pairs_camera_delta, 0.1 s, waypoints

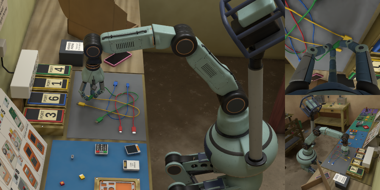R -207 -3 1912, -7 74 67, -92 -30 23, 16, tips 0 -10 146, 26 15 146, -7 5 147. Base. Camera 1227, 9 -79 -61

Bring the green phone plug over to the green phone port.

position x=-22 y=-60 z=+67 rotation rx=-7.9 ry=+3.8 rz=+25.8 grip=-15 thumb thumb_x=+0 thumb_y=+8 thumb_z=-4 index index_x=-11 index_y=-6 index_z=-4 middle middle_x=+12 middle_y=-8 middle_z=-8 | base forward=+0 left=+0 turn_left=+0.0
